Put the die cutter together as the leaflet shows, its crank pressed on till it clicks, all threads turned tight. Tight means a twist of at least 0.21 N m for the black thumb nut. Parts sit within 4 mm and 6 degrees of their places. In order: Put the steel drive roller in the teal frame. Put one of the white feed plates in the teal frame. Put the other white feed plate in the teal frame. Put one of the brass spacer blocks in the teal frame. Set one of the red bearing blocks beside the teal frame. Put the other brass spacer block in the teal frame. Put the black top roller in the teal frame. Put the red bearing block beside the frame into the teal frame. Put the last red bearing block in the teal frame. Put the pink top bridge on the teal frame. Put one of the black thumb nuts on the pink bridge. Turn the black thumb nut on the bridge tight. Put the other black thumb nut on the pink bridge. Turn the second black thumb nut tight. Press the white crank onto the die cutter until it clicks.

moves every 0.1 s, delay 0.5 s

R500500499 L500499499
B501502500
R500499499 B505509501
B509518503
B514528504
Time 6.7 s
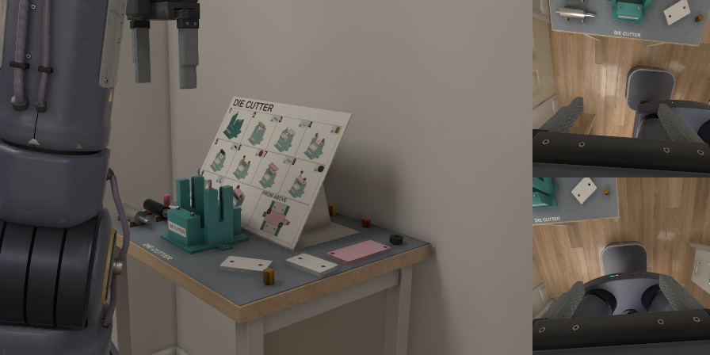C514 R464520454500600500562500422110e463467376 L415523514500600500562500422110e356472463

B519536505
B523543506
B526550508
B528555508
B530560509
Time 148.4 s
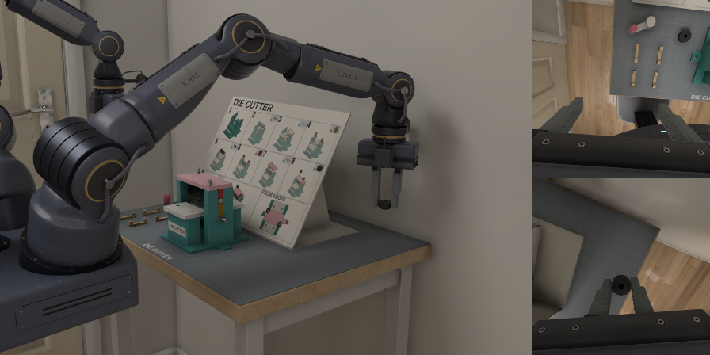C514 R557586540500600500593500464027e485506517 L411569592500600499561499421110e347470569

R460486490500455500500e478474472
R457486493500454500500e478476469
R454487497500455500500e479479469
R450487502500456501500e479481470
R447486506500455501500
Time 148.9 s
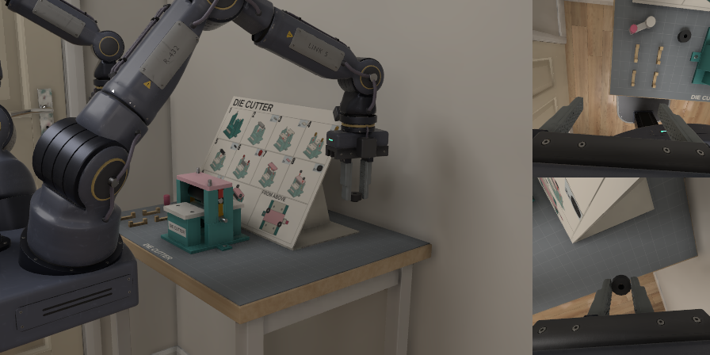C514 R540580531500600500590500543027e474487505 L411569592500600499561499421110e347470569

R446487509500456501500
R443487511500456500500
R443487511500457500500
R444488511500457500500
R449489511500460501500
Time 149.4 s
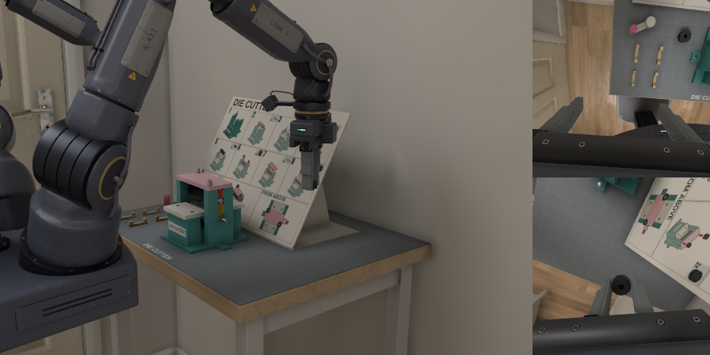C514 R517573529500600500531500595027e462475489 L411569592500600499561499421110e347470569

R453492510500464501500
R462501507500471501500
R472510505500479500500
R484513503500488500500
R493512501e498500508
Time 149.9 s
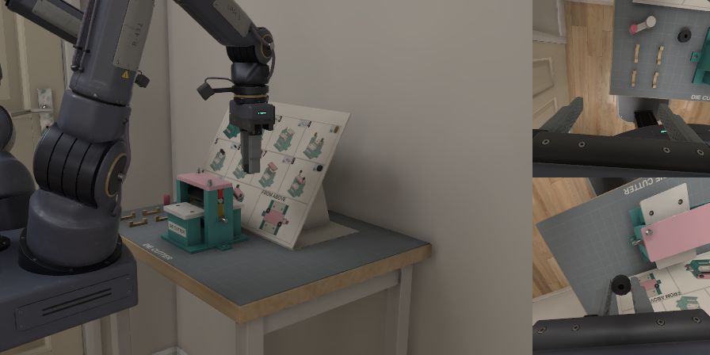C514 R489567534501600500454500589027e454470475 L411569592500600499561499421110e347470569

R498507499e498500505
Re499500502
R500500499
hold
hold
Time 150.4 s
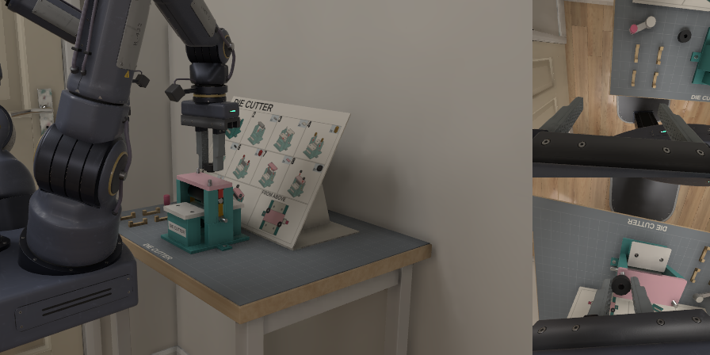C514 R471568539500600500419500558027e452469474 L411569593500600499561499421110e347470569

R500501499
R501503499
R501504499
R500504500
R499504499
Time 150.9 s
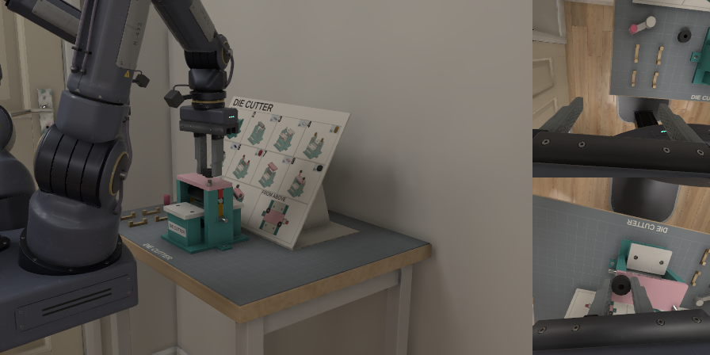C514 R471570539500600500419500558027e451469476 L411569593500600499561499421110e347470569

R499505499
R500504499
R500503499
R500502499
R500500499
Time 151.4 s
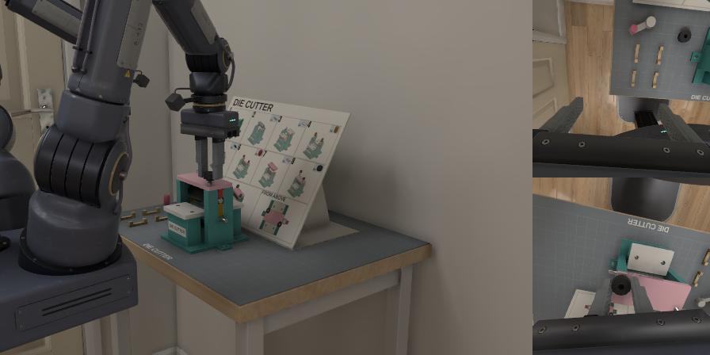C514 R471572539500600500419500558027e452469477 L411569593500600499561499421110e347470569

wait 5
R500501499501524500500
R500501499501549500500
R500502499500562500500
R500502499500563500500e490498508
R500502499500564500500
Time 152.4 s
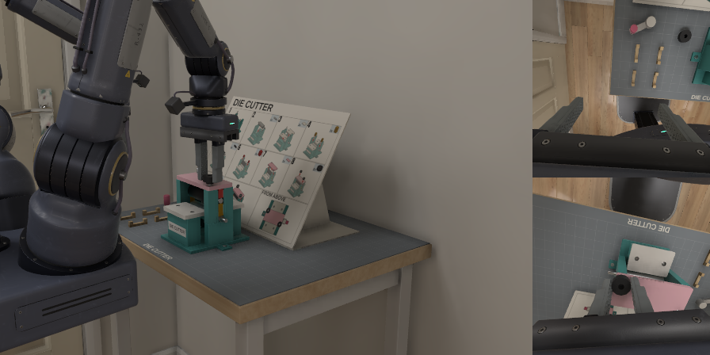C514 R471573539500600500419500558027e452469478 L411569593500600499561499421110e347470569

R500502499500564500500
R500502499500563500500e487499509
R500502499500564500500
R500502499499563500500
R500502499499563500500e484499512
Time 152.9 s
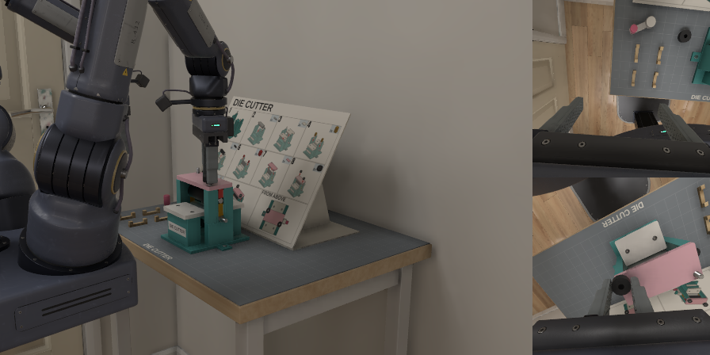C514 R471574539500600500482500598027e449469479 L411569593500600499561499421110e347470569

R500502499500563500500
R500502499500563500500
R500502499500565500500e478501517
R500502499500563500500
R500502499499564500500
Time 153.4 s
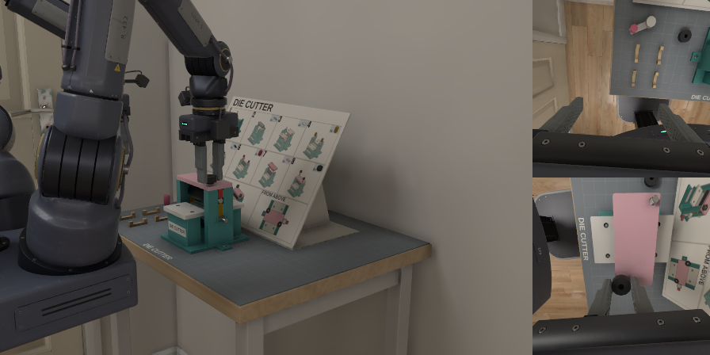C514 R471574538500600500581500559027e443468483 L411569593500600499561499421110e347470569

R500502499499565500500e473505522
R500502499499564500500
R500502499500564500500
R500502499500562499500e469512527
R500502499499563500500
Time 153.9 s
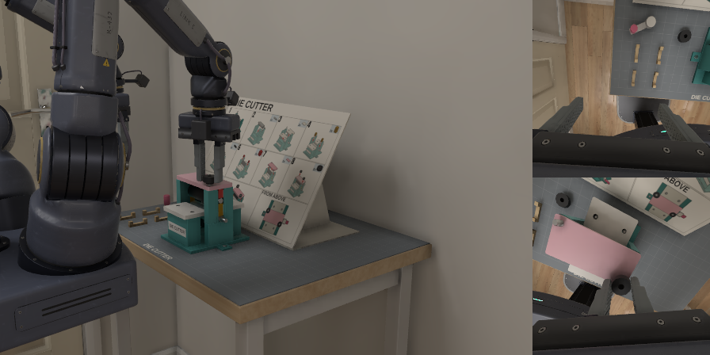C514 R471574538499600500589501454027e433468489 L411569593500600499561499421110e347470569

R500502499499563500500
R501501499499563500500
R501501499499563500500e472524531
R501501499499555499517
R501501499500514499500
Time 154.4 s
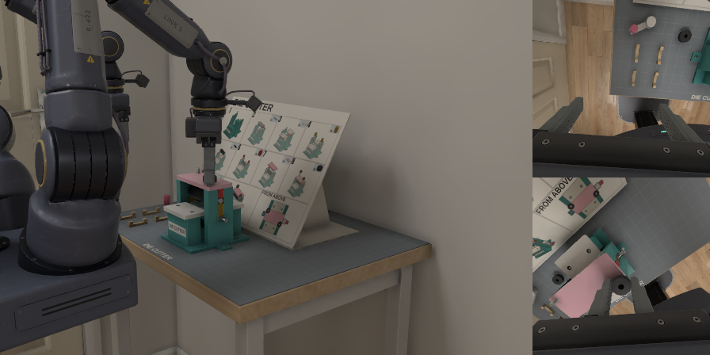C514 R471574539499600501496501400027e419471500 L411569593500600499561499421110e347470569

R500501499500469500500
R500501498500443500500
R500500499500437500500
R500499499501436500500e527483474
R500499499501437500500
